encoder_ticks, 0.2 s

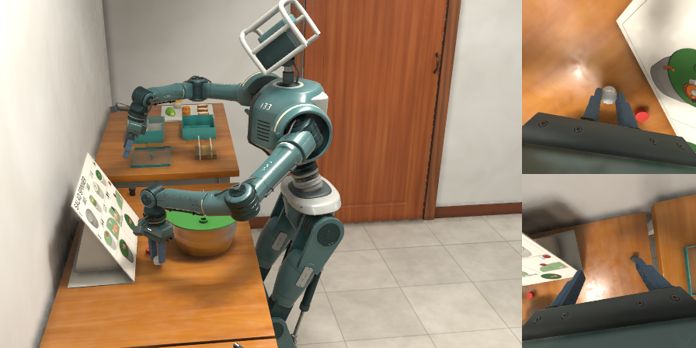R joints 82 52 -76 97 -109 84 49, 553 -277 219, 35 -3 -94, -10 -100 0, 90. L joints 63 36 -78 83 -111 83 81, 507 199 33, 0 0 -100, 59 -81 0, 26. Torso joints 424. Base. Camera 641 1868 1007, -25 -89 -39, -96 27 0
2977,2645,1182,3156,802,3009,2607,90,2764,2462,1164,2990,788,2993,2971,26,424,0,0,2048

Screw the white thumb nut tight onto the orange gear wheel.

2977,2645,1182,3156,802,3009,2607,90,2808,2461,1183,3014,815,3051,2987,0,424,0,0,2048
